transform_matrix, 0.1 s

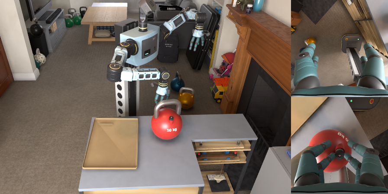R 409 -255 206, 0 0 -100, -3 100 0, 38, tips 19 -27 131, 19 27 131, -19 19 132, -19 -18 132. L 366 272 426, 0 0 -100, 0 -100 0, 112, tips 19 66 131, 19 -66 131, -19 -66 131, -19 66 131. Base. Camera 1112 -1416 1158, -49 67 -56, 80 60 2
right matrix: -1.000 -0.027 0.002 0.409 -0.027 1.000 -0.003 -0.255 -0.002 -0.003 -1.000 0.206; gripper: 0.038; thumb: 0.019 -0.027 0.131; index: 0.019 0.027 0.131; middle: -0.019 0.019 0.132; ring: -0.019 -0.018 0.132
left matrix: 1.000 0.000 -0.002 0.366 0.000 -1.000 -0.001 0.272 -0.002 0.001 -1.000 0.426; gripper: 0.112; thumb: 0.019 0.066 0.131; index: 0.019 -0.066 0.131; middle: -0.019 -0.066 0.131; ring: -0.019 0.066 0.131
base: 0.000 0.000 0.000

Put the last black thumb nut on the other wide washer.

right matrix: -1.000 -0.027 0.002 0.410 -0.027 1.000 -0.001 -0.255 -0.002 -0.001 -1.000 0.205; gripper: 0.033; thumb: 0.019 -0.025 0.131; index: 0.019 0.024 0.131; middle: -0.019 0.020 0.132; ring: -0.019 -0.019 0.132
left matrix: 1.000 0.000 -0.002 0.366 0.000 -1.000 0.000 0.272 -0.002 0.000 -1.000 0.426
